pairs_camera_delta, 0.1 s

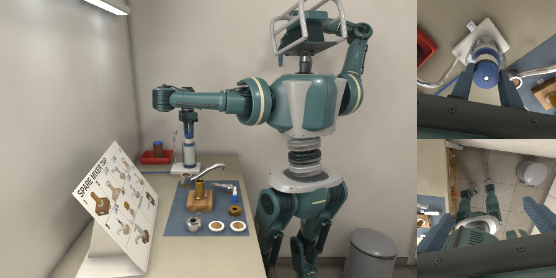R 412 -375 1295, 2 95 30, 95 -11 30, 110. L -99 -21 1313, 2 96 29, 59 22 -78, 37. Base. Camera 570, -2 -95 -30

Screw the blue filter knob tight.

R: position x=+0 y=+0 z=+0 | L: position x=-1 y=+0 z=+0 rotation rx=+1.0 ry=+26.0 rz=+7.9 grip=-10 | base forward=+0 left=+0 turn_left=+0.0
